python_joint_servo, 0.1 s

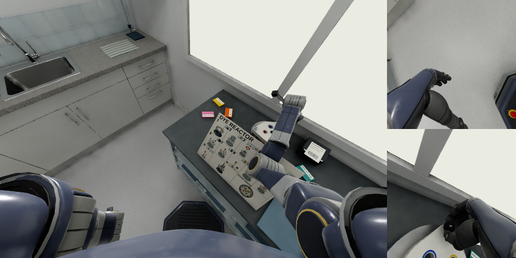R joints 12 41 19 64 -31 -71 32, 580 -479 982, 0 1 -100, 49 -87 0, 17, tips 15 31 123, 24 63 125, 6 64 125, -10 40 58, -21 41 52. L joints 96 17 0 22 -7 -34 -33, 29 467 594, -38 -44 -81, -38 -73 57, 96, tips 15 12 123, 21 -106 124, 4 -106 125, -13 -107 122, -28 -104 102. Torso joints 720. Base. Camera 105 3 1570, 57 2 -82, 4 -100 0
right.servo_j([0.216, 0.719, 0.326, 1.114, -0.547, -1.246, 0.566])
right.gripper.move(0.017)
right.move_thumb(0.015, 0.031, 0.123)
right.move_index(0.024, 0.063, 0.125)
right.move_middle(0.006, 0.064, 0.125)
right.move_ring(-0.010, 0.040, 0.058)
right.move_little(-0.021, 0.041, 0.052)
left.servo_j([1.679, 0.298, -0.005, 0.391, -0.114, -0.601, -0.575])
left.gripper.move(0.096)
left.move_thumb(0.015, 0.012, 0.123)
left.move_index(0.021, -0.106, 0.124)
left.move_middle(0.004, -0.106, 0.125)
left.move_ring(-0.013, -0.107, 0.122)
left.move_little(-0.028, -0.104, 0.102)
torso.move(0.720)
base.move(0.000, 0.000, 0.000)

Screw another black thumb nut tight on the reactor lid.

right.servo_j([0.170, 0.858, 0.337, 0.885, -0.823, -1.409, 1.100])
right.gripper.move(0.002)
right.move_thumb(0.018, 0.054, 0.115)
right.move_index(0.022, 0.051, 0.121)
right.move_middle(0.006, 0.052, 0.119)
right.move_ring(-0.010, 0.041, 0.057)
left.servo_j([1.680, 0.299, -0.005, 0.391, -0.114, -0.601, -0.576])
